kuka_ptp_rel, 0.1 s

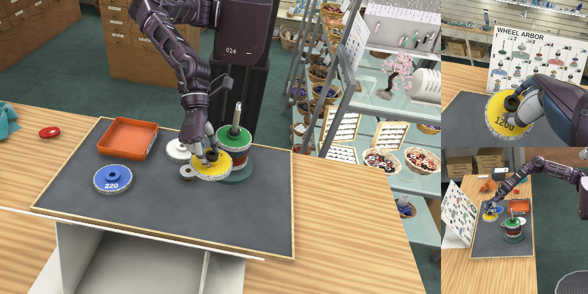R joints 109 21 -119 74 82 -37 91, 673 -11 170, 12 50 -86, 97 -26 -1, 20, tips 13 17 104, 14 61 105, 5 38 53, -8 35 47, -18 35 43. Torso joints 656. Base. Camera 1192 36 661, -75 -4 -66, -14 99 10

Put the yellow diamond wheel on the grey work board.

PTP_REL {A1 -2.59, A2 -1.21, A3 -1.67, A4 -1.84, A5 -4.33, A6 1.94, A7 5.09}
GRIP(5.1)
SET_torso({t1 1.7})
